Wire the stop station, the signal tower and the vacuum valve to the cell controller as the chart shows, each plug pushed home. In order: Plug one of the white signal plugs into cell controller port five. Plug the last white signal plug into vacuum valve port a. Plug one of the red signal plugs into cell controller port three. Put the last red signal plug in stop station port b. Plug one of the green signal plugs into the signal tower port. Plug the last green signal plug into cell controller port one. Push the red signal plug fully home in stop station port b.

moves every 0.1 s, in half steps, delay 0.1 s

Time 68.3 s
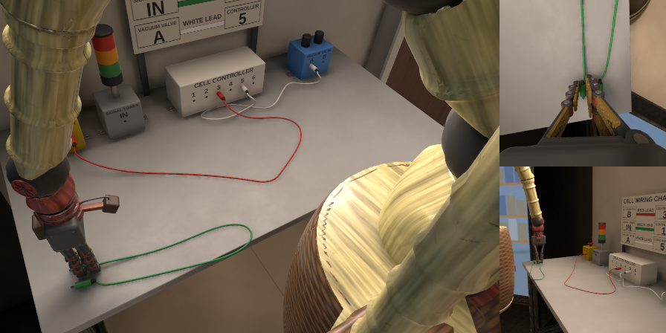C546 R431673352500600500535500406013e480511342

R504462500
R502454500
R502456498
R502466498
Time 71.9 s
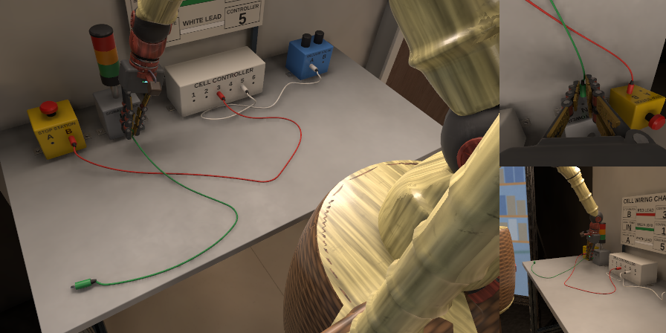C546 R437663441474595484419470451013e504519398

hold
hold
hold
R500496504
R497496510
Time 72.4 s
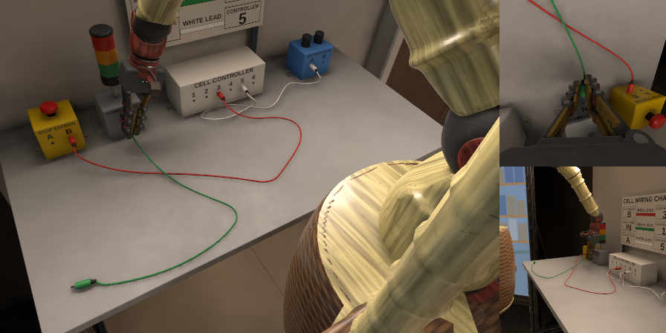C546 R437663442474595484419470450013e504520399

R497496512
R497498510
R497496510
R495494512
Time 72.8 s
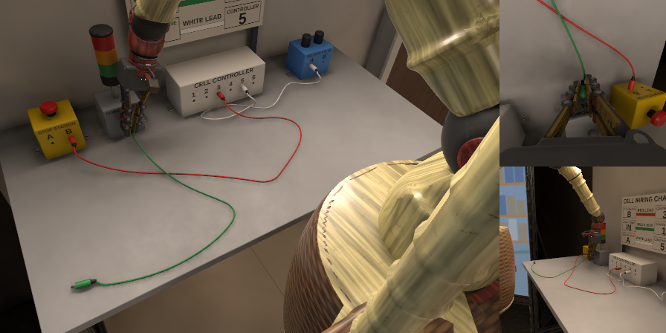C546 R435663444474595484419470450013e503521400

R495492514500502502500
R492490515
R490486519
R488482523
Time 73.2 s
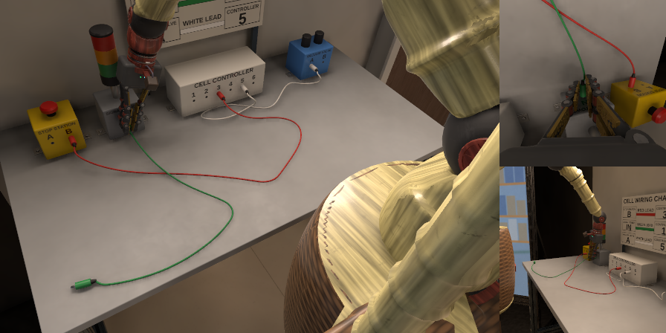C546 R434663446475595483418469451013e503524401

hold
Re491502509
R497490508
R500494502
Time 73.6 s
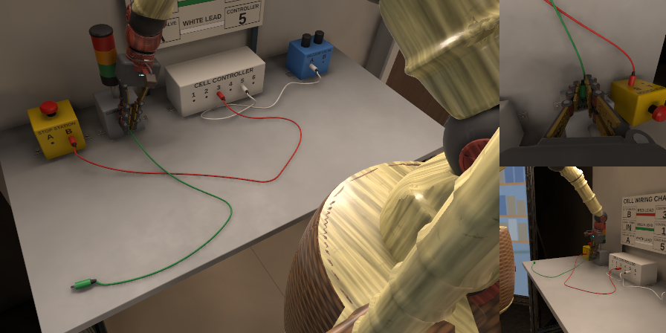C546 R434663446475595483418469451013e502524402

R502496498
R504498496
hold
R506496497
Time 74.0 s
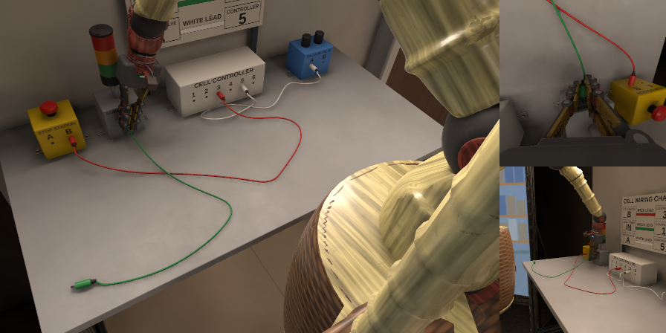C546 R434663446473595484419469451013e503522401

hold
hold
R504496496500500500515
hold
hold
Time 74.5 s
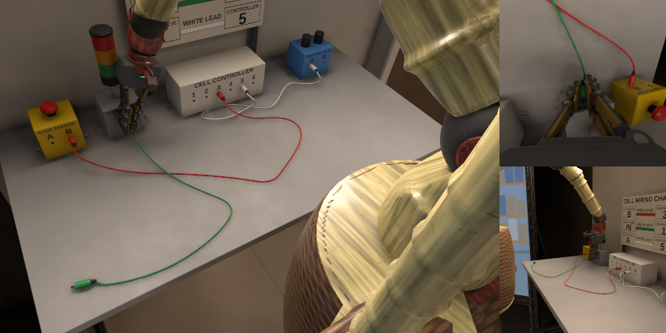C546 R434663446473595485419469451013e503522401

hold
hold
hold
hold
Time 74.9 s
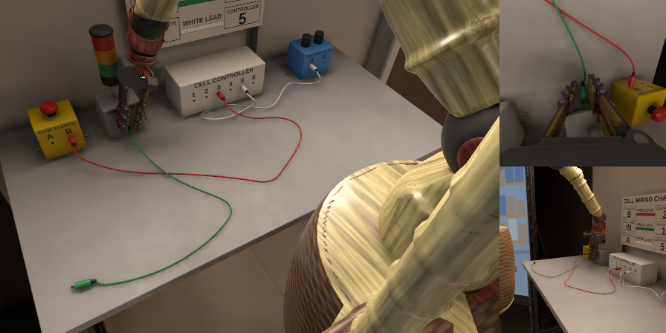C546 R434663446473595484418469451028e503522401

hold
R508486497
R519466492
R531456473500494498500
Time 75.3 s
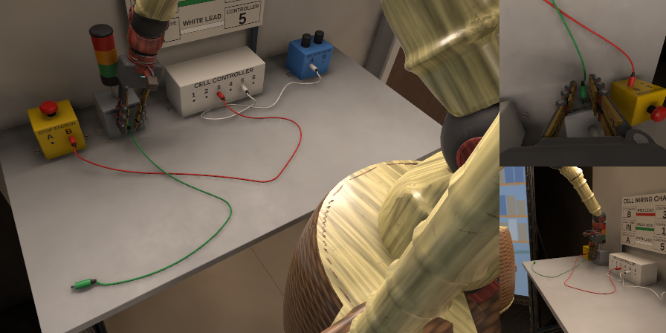C546 R436660445473595484418469451028e504519400

R540464444500484496500
R532480419503476494500
R517490409505468494500
R503496408505464494500
